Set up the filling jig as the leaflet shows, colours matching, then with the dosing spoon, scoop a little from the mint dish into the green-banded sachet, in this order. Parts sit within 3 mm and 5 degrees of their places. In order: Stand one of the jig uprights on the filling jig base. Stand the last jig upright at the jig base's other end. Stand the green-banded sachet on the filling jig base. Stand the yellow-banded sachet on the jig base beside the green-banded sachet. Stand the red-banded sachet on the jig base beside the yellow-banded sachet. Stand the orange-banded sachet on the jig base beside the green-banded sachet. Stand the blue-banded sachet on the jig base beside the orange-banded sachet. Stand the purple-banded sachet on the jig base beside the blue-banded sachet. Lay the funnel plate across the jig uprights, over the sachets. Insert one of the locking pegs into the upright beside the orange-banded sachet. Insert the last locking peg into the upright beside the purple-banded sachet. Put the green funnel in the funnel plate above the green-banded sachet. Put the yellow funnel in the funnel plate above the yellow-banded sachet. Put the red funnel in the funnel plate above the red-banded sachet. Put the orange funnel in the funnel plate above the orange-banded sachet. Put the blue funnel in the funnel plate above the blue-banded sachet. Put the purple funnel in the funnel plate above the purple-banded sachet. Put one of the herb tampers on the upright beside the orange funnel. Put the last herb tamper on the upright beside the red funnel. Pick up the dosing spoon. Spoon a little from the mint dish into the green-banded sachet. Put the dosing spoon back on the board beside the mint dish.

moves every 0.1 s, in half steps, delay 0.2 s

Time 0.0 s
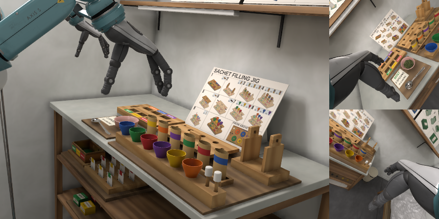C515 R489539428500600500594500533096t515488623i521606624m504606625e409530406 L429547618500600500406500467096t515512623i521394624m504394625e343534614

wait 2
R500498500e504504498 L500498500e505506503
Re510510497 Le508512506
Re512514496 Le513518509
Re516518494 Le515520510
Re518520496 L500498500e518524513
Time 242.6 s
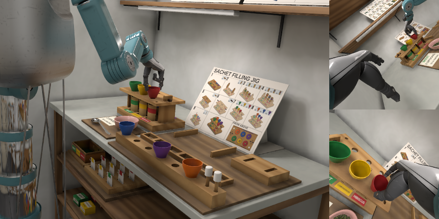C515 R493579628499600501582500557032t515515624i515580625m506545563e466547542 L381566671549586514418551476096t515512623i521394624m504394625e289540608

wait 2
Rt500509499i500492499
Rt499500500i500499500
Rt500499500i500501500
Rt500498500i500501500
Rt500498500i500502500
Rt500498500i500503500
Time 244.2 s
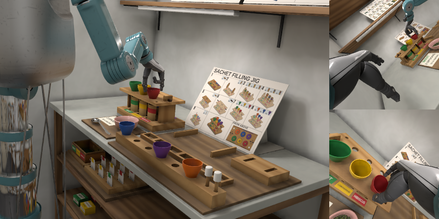C515 R493580628499600501582500557043t515507625i515587626m506543574e466547542 L381566671549586514418551477096t515512623i521394624m504394625e289540608

R502460494t500498500i500502500
R508456464
R517464431
R523484409
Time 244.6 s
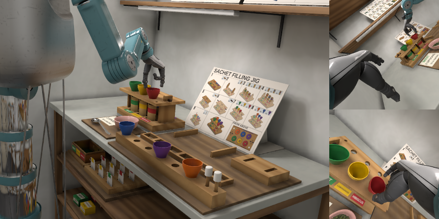C515 R494574625499600501582500557045t515506625i515588626m506543574e468546540 L381567671550586514418551476096t515512623i521394624m504394625e289540608

R525504400
R525514395
R525516395
R527518394
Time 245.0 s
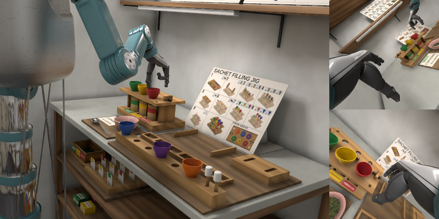C515 R499573604499600501582500557045t515505625i515588626m506543574e467542519 L381566671550586514418552477096t515512623i521394624m504394625e289540608

R527518394
R528518395e469450409
R527518396e467446415
R525518395
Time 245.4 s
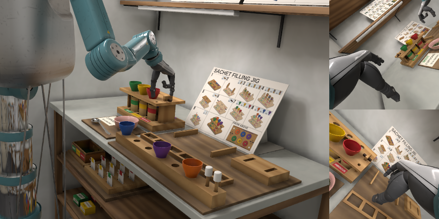C515 R505576582499600501582500557045t515505625i515588626m506543574e461533498 L381566671550586514418552477096t515512623i521394624m504394625e289540608

R525518395
R528518395e446464452
R527518394e433484470
R525518395498500499500e435494481
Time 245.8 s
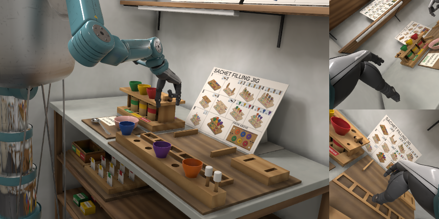C515 R510580559499600501582500557045t515505625i515588626m506543574e452522484 L381566671550586514418551477096t515512623i521394624m504394625e289540608

R525518395e445496488
R527520394e457496491
R527520394e475484487
R527518396e486484488
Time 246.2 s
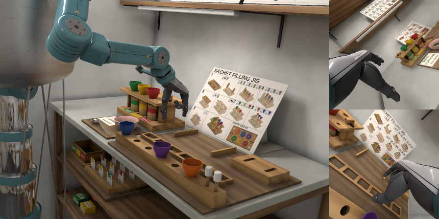C515 R516584536499600501582500557045t515505625i515588626m506543574e440521480 L381566671550586514418551477096t515512623i521394624m504394625e289540608

R525518395e496480488
R525518395e500488493
R527516394e504500501
R527516396e507516510
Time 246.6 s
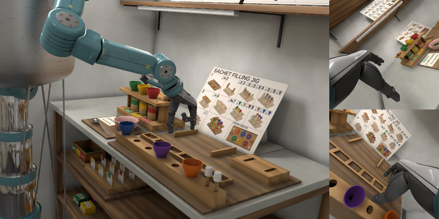C515 R522588514500600501582500557045t515505625i515588626m506543574e438517478 L381566671550586514418551477096t515512623i521394624m504394625e289540608

R526518401498500499500e512532521
R521520419e516536526
R514520439e520522519
R508518464
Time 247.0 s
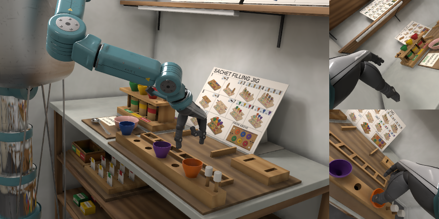C515 R527592493500600501582499557045t515505625i515588626m506543574e441522482 L381566671549586514418551476096t515512623i521394624m504394625e289540608

R504514483
R501510496
R501506498
hold
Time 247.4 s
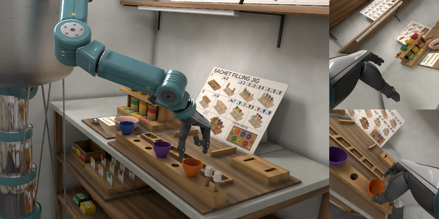C515 R528595488500600500582500557045t515505625i515588626m506543574e444524483 L381566671549586514418551477096t515512623i521394624m504394625e289540608

hold
hold
R498514499
R498528499
R500534500
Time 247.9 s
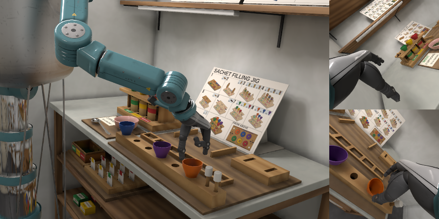C515 R528595488500600500582500557045t515505625i515588626m506543574e444524484 L381566671549586514418551477096t515512623i521394624m504394625e289540608

R502532501
R500518500
R500506500
hold
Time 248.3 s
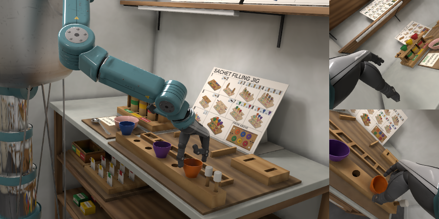C515 R528602488500600500582500557045t515505625i515588626m506543574e446527487 L381566671549586514418551477096t515512623i521394624m504394625e289540608

Rt500504500i500495500
Rt500510500i500489500
Rt500503500i500497500
Rt501515499i501486499m500500498
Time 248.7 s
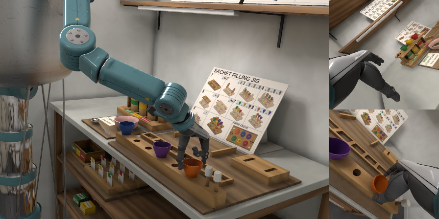C515 R528602488500600500582500557039t515509625i515583626m506543574e446527487 L381566671549586514418551477096t515512623i521394624m504394625e289540608

Rt500501500i500497500m500500501
Rt500499500i500499500m500500501
Rt500513498i501485498m500500499
Rt502528494i503472493m500500497
Rt503537490i504465489
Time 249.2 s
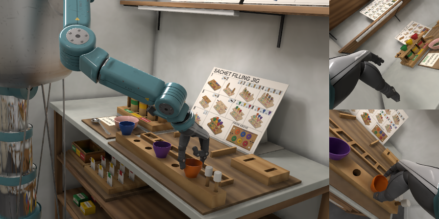C515 R528602488500600500582500557035t515512625i515580626m506543574e446527487 L381566671549586514418551477096t515512623i521394624m504394625e289540608

Rt503531493i504470492m500500497
Rt502526495i503475494m500500497
Rt501520497i502480496m500500497
Rt501514498i501486498m500500497
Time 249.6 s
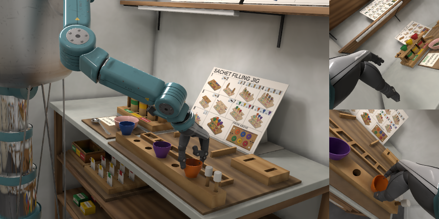C515 R528602488500600500582500557031t515514624i515578625m506543570e446527487 L381566671549586514418551477096t515512623i521394624m504394625e289540608

Rt500510499i501490499m500500497
Rt500506499i501493499m500500497
R500488500t500505500i500495500m500500497
R500470500t501510499i501491499
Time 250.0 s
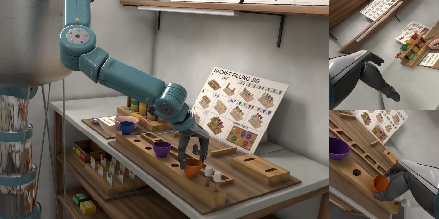C515 R528602488500600500582500557033t515513624i515578625m506543567e446527487 L381566671549586514418551477096t515512623i521394624m504394625e289540608

R499444502t501516498i501485498m500501498
R497418508t501520497i502481496e477474474
R493406524500498500500t501522497i502479496m500501499e469478478
R489410546500496500500t501521497e473482483
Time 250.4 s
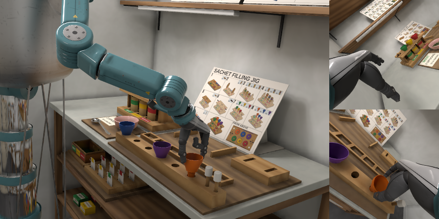C515 R528593488500600500582500557033t515513624i515578625m506544564e442523482 L381566671549586514418551477096t515512623i521394624m504394625e289540608

R485424570502492501500t501519497i502481497e477500498
R482438588502490501500t501518497i502482497e481510506
R479454598500490500500t501517498i502484498
R477468601500490500500t501516498
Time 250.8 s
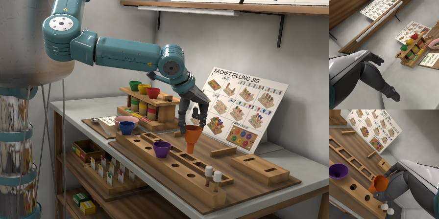C515 R525575500500600500580500560033t515513624i515578625m506545563e436522481 L381566671549586514418551477096t515512623i521394624m504394625e289540608

R475478605502490501500t501515498i501485498
R475482607502490501500
R477484609502490501500t501514499i501486498
R477486609502488501500t501513499
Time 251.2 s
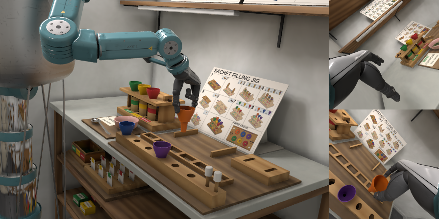C515 R520569522500600499575500566033t515513624i515578626m506545563e436524483 L381566671549586514418551476096t515512623i521394624m504394625e289540608

R477486609502488501500
R475486607500490500500e534530532
R475486607501490498500t501515498e538534539
R477486609503488500500
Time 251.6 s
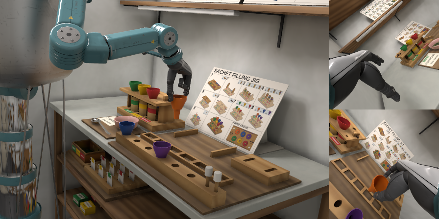C515 R515566545500600500570501572033t515513625i515578625m506545563e443529487 L381566671549586514417551477096t515512623i521394624m504394625e289540608

R477486609502488501500
R475484607500490500500
R475484607500490500500
R475486607502490501500
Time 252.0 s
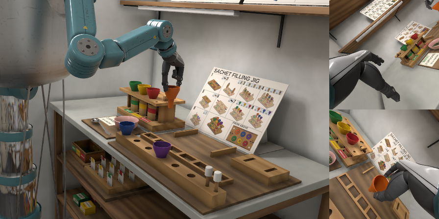C515 R510563568500600500564500577033t515513624i515578625m506545563e454535497 L381566671549586514418551476096t515512623i521394624m504394625e289540608

R475486607502488501500
R475486607500488500500
R475486607500490500500
R477484609502490501500
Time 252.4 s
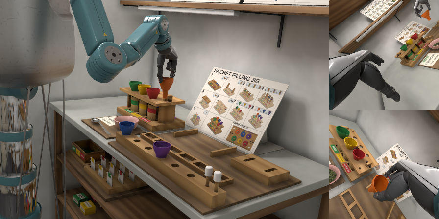C515 R505560591500600500558500582033t515513624i515578625m506545563e467539512 L381566671549586514417551476096t515512623i521394624m504394625e289540608

R477484609502490501500
R475486607502488501500
R475486607501488498500
R475486607501490498500e510498603
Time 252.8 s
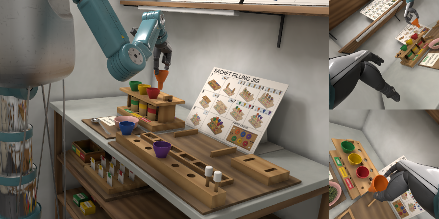C515 R500556615500600499552501586033t515513624i515578625m506545563e477540532 L381566671549586514417551476096t515512623i521394624m504394625e289540608

R475486607502490501500e502496604
R474488609502488501500e496492603
R475494607503488500500
R475504607503490500500
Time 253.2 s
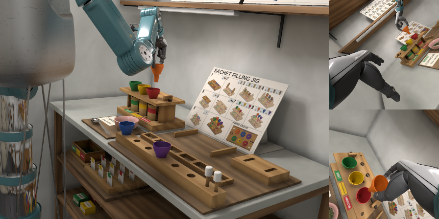C515 R494554638500600499545501589033t515513624i515578626m506545563e479538555 L381567671549586514417551476096t515512623i521394624m504394625e289540608

R475520605502490501500
R475540597502490501500
R480556577503492500500
R488562548
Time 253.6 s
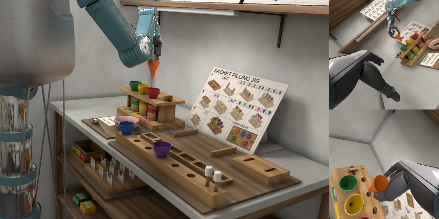C515 R489556660500600499538501593033t515513624i515578626m506545563e474535573 L381566671549586514417551476096t515512623i521394624m504394625e289540608

R495554521503498500500
R497538505502498501500
R497522500
R499512502
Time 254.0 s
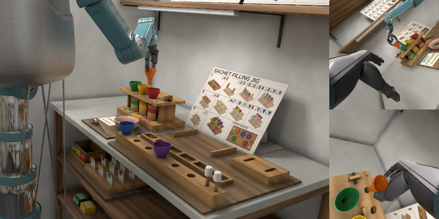C515 R487567669500600500535500594033t515513624i515578626m506545563e471535576 L381566671549586514417551477096t515512623i521394624m504394625e289540608

hold
R500502500
hold
hold
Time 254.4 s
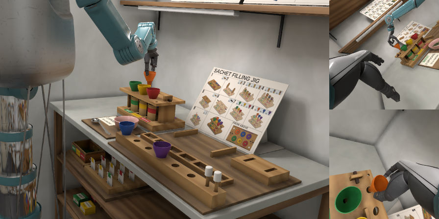C515 R487569670500600500535500594033t515513624i515578626m506545563e470536576 L381566671549586514418551477096t515512623i521394624m504394625e289540608

R500516500
R500532500502500501500
R500542500t500514498
R500542500
R500532500
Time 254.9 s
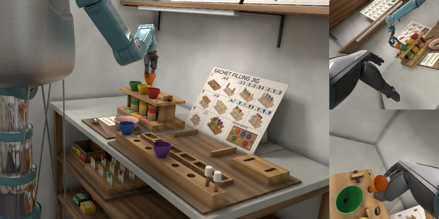C515 R487574670499600501535500594033t515513624i515578625m506545563e469537575 L381566671549586514418551476096t515512623i521394624m504394625e289540608

R500520500501500498500
R500512500
R500506500
hold
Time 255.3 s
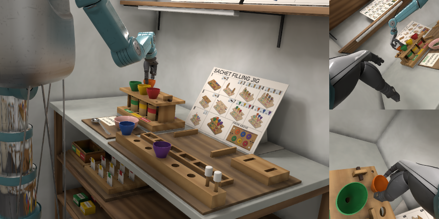C515 R487580670500600501535499594033t515513624i515578626m506545563e468538575 L381566671549586514418551476096t515512623i521394624m504394625e289540608

hold
R500500500t501511499i501489499
Rt500504500i500496500
Rt500499500i500501500
Rt500499500i500501500
Rt500498500i500502500
Rt500498500i500502500
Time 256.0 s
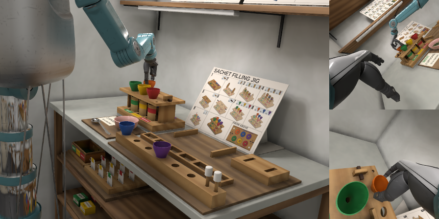C515 R487580670500600501535499594035t514512624i515580626m506545563e468538575 L381566671549586514418551477096t515512623i521394624m504394625e289540608

Rt500494500i500506500m500500502
Rt500496500m500499506
Rm500500506
Rt501500500m500500506
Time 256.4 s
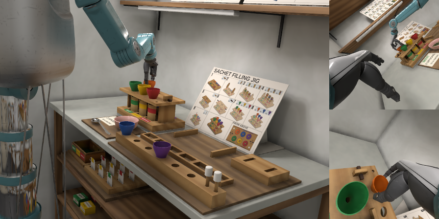C515 R487580670500600501535499594041t514508624i515584626m506545564e468538575 L381566671549586514418551477096t515512623i521394624m504394625e289540608

Rm500500505
Rm500499504
Rm500499503
hold
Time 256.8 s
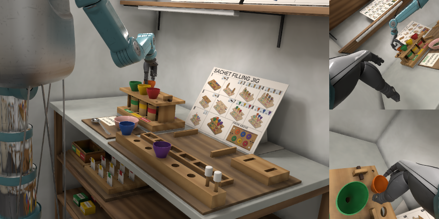C515 R487580670500600501535499594043t515507624i515586626m506544572e468538575 L381566671549586514418551477096t515512623i521394624m504394625e289540608

Rm500500501
R500496500
R500480500
R499460494500502500500t500498500i501503500
R493444475500510500500
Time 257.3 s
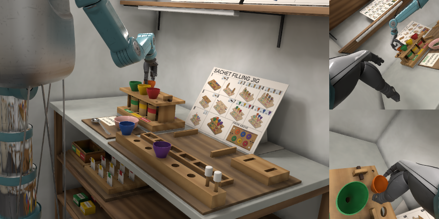C515 R487579670500600501535499594042t515507624i515586626m506543574e469538575 L381566671549586514418551477096t515512623i521394624m504394625e289540608

R485438452499520502500i500502500
R478458428499528502500
R472486411497534500500t500499500
R471508406498538499500
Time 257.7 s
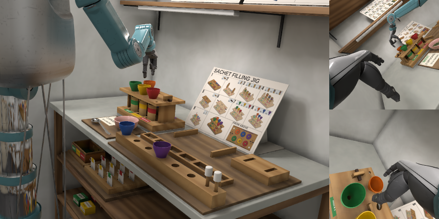C515 R485568663500600502544499590045t515506624i515589626m506543574e469541569 L381566671550586514418551477096t515512623i521394624m504394625e289540608

R468518406500538500500
R468522406499538502500
R470524405497538500500
R470526405497538500500
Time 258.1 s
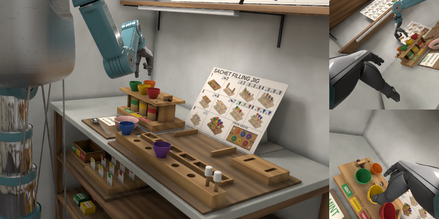C515 R479569643500600502566498575046t515505624i515589626m506543574e461548553 L381566671550586514418551477096t515512623i521394624m504394625e289540608

R470526405497538500500
R474524405497538500500e454510430
R474524405497538500500e455504429
R478526406497538500500e453500428
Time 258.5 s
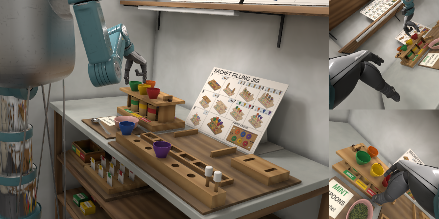C515 R472574623500600501584499554046t515505624i515589626m506543574e451552538 L381566671550586514418551477096t515512623i521394624m504394625e289540608

R482526404497538500500e463494427
R490524404498538499500e482486426
R496524406500538500500e483482427
R504524405499538502500e474478430
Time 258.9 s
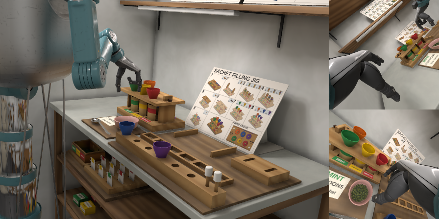C515 R468579603500600501596500529046t515505624i515589626m506543574e444550522 L381567671550586514418551477096t515512623i521394624m504394625e289540608

R510524404497538500500e472474433
R516528406498538499500e493468434
R518534410498536499500e498466437
R517540428498528499500
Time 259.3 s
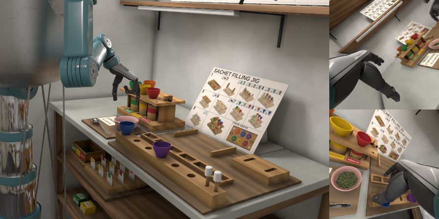C515 R469584582500600501600500501046t515505624i515589626m506543574e440545507 L381566671550586514418551477096t515512623i521394624m504394625e289540608

R511542454500518500500
R505534476500508500500
R501522491
R501512498
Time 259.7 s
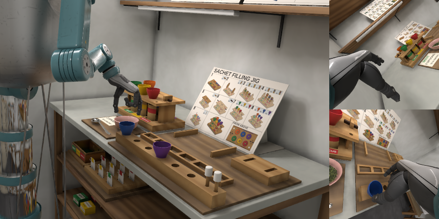C515 R472592569500600501599500483046t515505624i515589626m506543574e437540500 L381566671550586514418551477096t515512623i521394624m504394625e289540608

R500506500499502502500
hold
R500500500500500500500
R500500500
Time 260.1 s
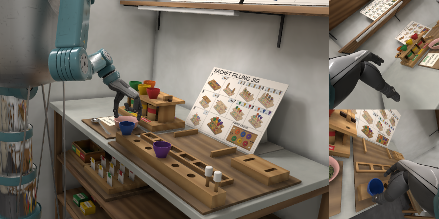C515 R473595568500600500598500482046t515505624i515589626m506543574e437541500 L381566671549586514418551477096t515512623i521394624m504394625e289540608

hold
R500502500
R500514500
R498526499e503502502
R497530500e516502502
